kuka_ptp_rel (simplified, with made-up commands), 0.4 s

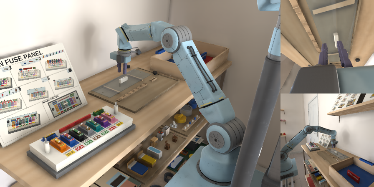R joints 15 41 2 66 -26 87 -129, 660 -144 103, 0 0 -100, 100 2 0, 24. Torso joints 424. Base. Camera -158 892 677, 50 -73 -47, -81 -59 5

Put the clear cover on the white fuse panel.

PTP_REL {A1 2.02, A2 4.97, A3 0.13, A4 -4.86, A5 -0.20, A6 -0.43, A7 -2.46}
